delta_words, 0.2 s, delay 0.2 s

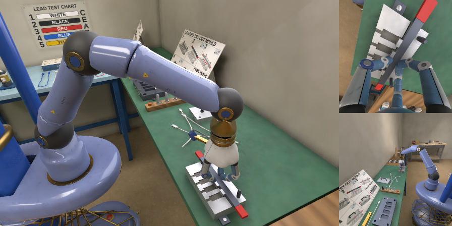R 122 484 389, 4 100 4, 94 -5 33, 12, tips 0 -16 146, 7 11 140, -4 11 141. Base. Camera 532, -2 55 83, 100 4 0

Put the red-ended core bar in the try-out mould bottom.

R right 1 down 3 away 1 tipnear 1 tipleft 1 close 12t501523487i487487488m512481485 B500500500
